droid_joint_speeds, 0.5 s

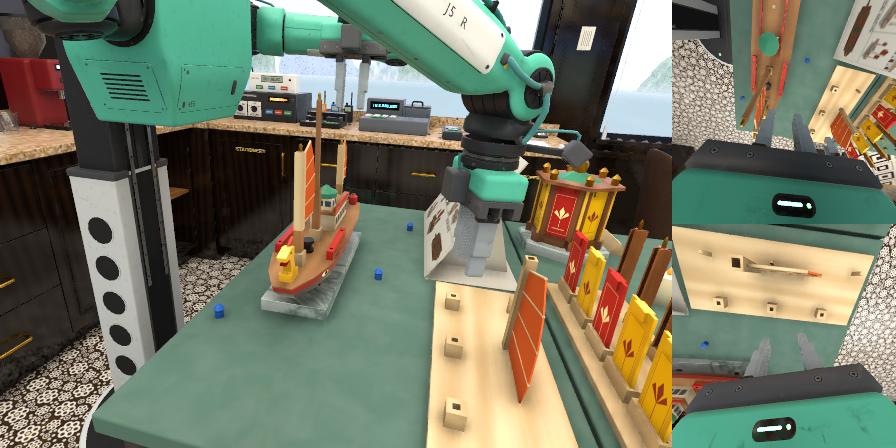R joints 100 39 -120 87 101 -68 27, 648 -267 987, -3 0 -100, 28 -96 0, 41. L joints 88 15 -77 114 -89 94 10, 436 -55 1155, 1 -15 -99, 100 3 0, 26. Torso joints 733. Base. Camera 586 -742 1200, -22 91 -36, 97 25 4

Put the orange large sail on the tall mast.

[0.02, -0.18, 0.00, -0.25, 0.19, -0.03, 1.36, 0.63, -0.14, 0.51, -0.08, 0.05, -0.11, 0.02, -0.48, 0.77, -0.002, 0.000, 0.000, 0.000]
